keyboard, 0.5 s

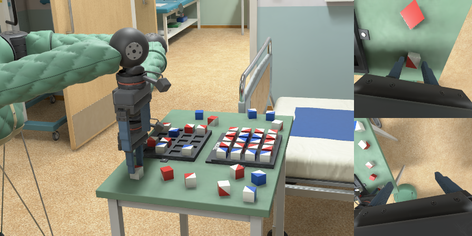R -117 426 1045, 0 100 0, -31 0 -95, 110. L -164 656 1359, 0 100 -1, -39 -1 -92, 46. Camera 695, -2 35 94, 100 5 0

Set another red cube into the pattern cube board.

R> d1 L> f10 x21
